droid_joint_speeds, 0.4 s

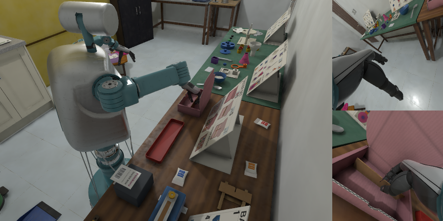R joints 99 -1 -122 70 -112 88 -45, 574 -89 39, 7 -7 -100, 53 -84 10, 13, tips 15 33 124, 22 61 126, 4 61 125. L joints -36 56 54 133 66 -73 15, 348 448 138, 0 0 -100, -100 0 0, 96, tips 15 12 123, 21 -106 124, 4 -106 125. Torso joints 288. Base. Camera -34 -829 772, 37 67 -65, 87 -50 -2

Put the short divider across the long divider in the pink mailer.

[0.17, 0.09, 0.08, 0.22, 0.08, 0.10, 0.03, 0.63, -0.001, -0.037, 0.002, 0.000, 0.032, 0.000, 0.000, 0.033, 0.000, 0.00, 0.00, 0.00, 0.00, 0.00, 0.00, 0.00, 0.00, 0.000, 0.000, 0.000, 0.000, 0.000, 0.000, 0.000, 0.000, 0.000, 0.000, 0.000, 0.000, 0.000]
